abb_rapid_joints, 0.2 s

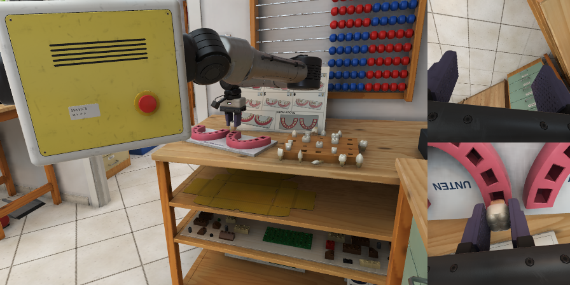R joints 39 74 -49 104 76 -85 80, 439 -478 861, 0 0 -100, 82 57 0, 26. L joints 108 20 -86 102 109 -96 84, 449 15 1140, 0 0 -100, 0 -100 0, 94. Torso joints 295. Base. Camera -673 17 1196, 89 -32 -32, -36 -93 -6
T_ROB_R: MoveAbsJ [39.4,74.4,-48.8,103.7,76.5,-85.0,80.3], vmax, fine, tool0;
T_ROB_R: g_MoveTo 25.7;
T_ROB_L: MoveAbsJ [108.0,19.9,-85.8,102.0,108.9,-96.4,83.8], vmax, fine, tool0;
T_ROB_L: g_MoveTo 94.0;
Set_torso [294.8];
Set_base [0.0,0.0,0.0];

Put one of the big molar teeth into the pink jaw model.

T_ROB_R: MoveAbsJ [39.3,74.6,-48.8,103.8,76.6,-84.9,80.4], vmax, fine, tool0;
T_ROB_R: g_MoveTo 17.7;
